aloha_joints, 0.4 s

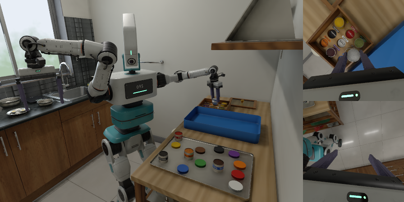R joints 136 -4 65 106 38 97 63, 139 -507 359, 0 0 -100, 0 -100 0, 128. L joints 108 113 -91 93 -104 99 -127, 228 700 125, 5 17 -98, 97 -24 1, 49. Torso joints 331. Base. Camera 1034 -586 614, -76 57 -32, 61 79 -3
[1.880, 1.977, -1.595, 1.623, -1.822, 1.726, -2.209, 0.38, 2.373, -0.073, 1.135, 1.857, 0.659, 1.696, 1.108, 1.00, 0.331, 0.000, 0.000, 0.000]

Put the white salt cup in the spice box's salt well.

[1.869, 2.000, -1.576, 1.387, -1.864, 1.669, -2.445, 0.34, 2.371, -0.072, 1.137, 1.862, 0.662, 1.691, 1.107, 1.00, 0.333, 0.000, 0.000, 0.000]
